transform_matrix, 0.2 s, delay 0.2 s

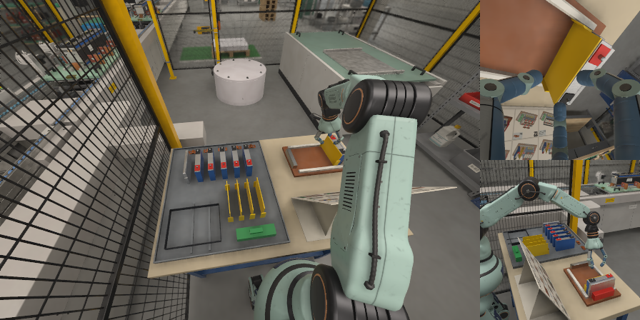R 568 -324 151, -1 -39 -92, -2 -92 39, 48, tips 0 -33 146, 28 16 146, -28 16 147. Base. Camera 44 199 705, 63 -9 -77, -14 -99 0
matrix: 1.000 -0.023 -0.009 0.568 -0.025 -0.919 -0.394 -0.324 0.001 0.394 -0.919 0.151; gripper: 0.048; thumb: 0.000 -0.033 0.146; index: 0.028 0.016 0.146; middle: -0.028 0.016 0.147
base: 0.000 0.000 0.000

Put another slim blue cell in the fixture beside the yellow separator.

matrix: 1.000 -0.015 -0.009 0.569 -0.017 -0.962 -0.272 -0.199 -0.005 0.272 -0.962 0.154; gripper: 0.051; thumb: 0.000 -0.034 0.146; index: 0.029 0.017 0.146; middle: -0.030 0.017 0.147
